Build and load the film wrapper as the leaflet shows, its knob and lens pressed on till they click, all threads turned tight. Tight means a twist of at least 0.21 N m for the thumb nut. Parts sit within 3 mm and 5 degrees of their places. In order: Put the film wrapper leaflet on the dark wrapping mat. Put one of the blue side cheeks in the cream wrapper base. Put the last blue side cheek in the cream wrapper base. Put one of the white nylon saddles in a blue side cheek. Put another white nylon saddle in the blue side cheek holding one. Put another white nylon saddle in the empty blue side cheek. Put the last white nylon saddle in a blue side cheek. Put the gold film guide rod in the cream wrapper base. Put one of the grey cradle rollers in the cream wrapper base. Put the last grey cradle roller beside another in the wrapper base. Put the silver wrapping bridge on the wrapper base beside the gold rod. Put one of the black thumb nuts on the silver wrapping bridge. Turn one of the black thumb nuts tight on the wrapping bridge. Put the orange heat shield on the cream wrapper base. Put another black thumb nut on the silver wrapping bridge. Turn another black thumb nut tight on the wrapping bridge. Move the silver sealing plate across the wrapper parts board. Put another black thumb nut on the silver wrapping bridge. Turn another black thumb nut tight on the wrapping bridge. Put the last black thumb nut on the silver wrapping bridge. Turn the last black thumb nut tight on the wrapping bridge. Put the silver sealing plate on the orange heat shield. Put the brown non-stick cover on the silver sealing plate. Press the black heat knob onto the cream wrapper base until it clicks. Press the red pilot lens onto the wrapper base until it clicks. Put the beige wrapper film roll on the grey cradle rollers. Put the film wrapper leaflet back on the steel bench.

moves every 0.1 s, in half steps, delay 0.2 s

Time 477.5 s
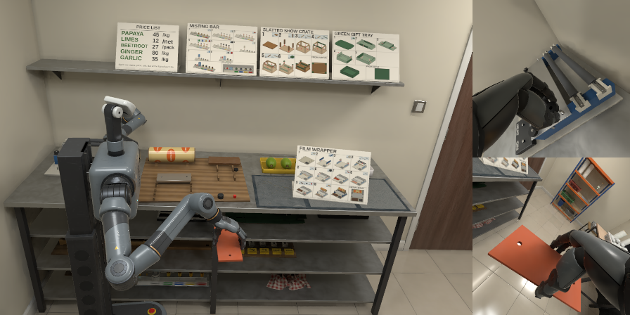C525 R504730543500600500599500516084t517497624i528597625m506597625r483598622e418720483 L320746806500600500600500506019t517472623i525437624m506435624r486457556e343707716

Ri505481502m497489500r494495500 Lt502478493i499511497m500513495
Ri505481502m497489500r495494501 L500500500
Ri505481502m497489500r495494501
Ri505481501m497490500r495494501
Ri505481501m497490500r495494501
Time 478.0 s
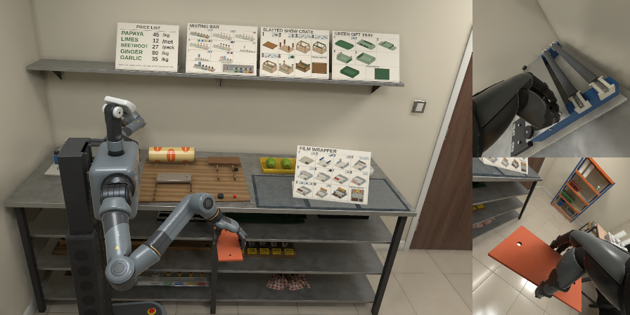C525 R504730543500600500599500516084t517497624i528597625m506597625r483598621e418720483 L320750806500600500600500506020t517472623i525437625m506435624r486457556e344708716

Ri505481501m497490500r495494501
Ri505481502m497490500r495494501
Ri505481502m497490500r495494501
Ri505481502m497490500r494495501 L500504500
Ri505481502m497489500r494495501 L500512500498498501500
Ri505481502m497489500r494495501 L500516500496498502500
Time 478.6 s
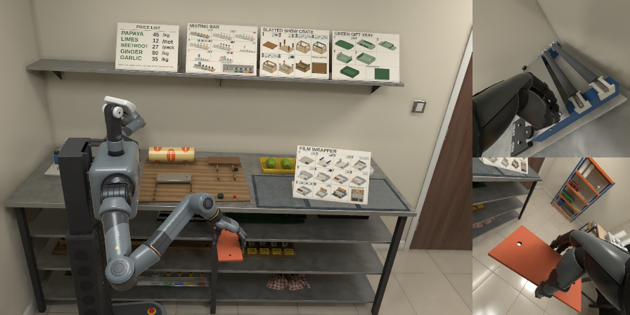C525 R504730543500600500599500516084t517497624i528597625m506597625r483597622e418720483 L320750806500600500600500506020t517472623i525437625m506435624r486457556e344708716

Ri505481502m497489500r494495501 L501514502
Ri505481502m497489500r494495501 L503512501
Ri505481502m497490500r494495500 L499510498
Ri505481501m497489500r494495500 L499508498t503476492
Ri505481501m497489500r494495500 Lt503477493
